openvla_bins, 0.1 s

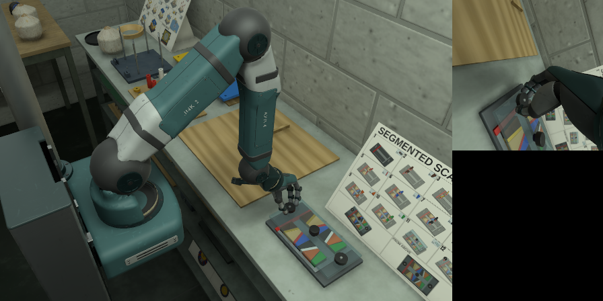R 183 158 1163, 27 84 47, 62 -52 59, 28, tips 15 24 125, 25 67 126, 6 66 126. Base. Camera 939, -2 -76 -65

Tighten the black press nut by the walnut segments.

129 128 128 132 131 135 29 129 140 122 127 123 126 128 123 125 128 128 128
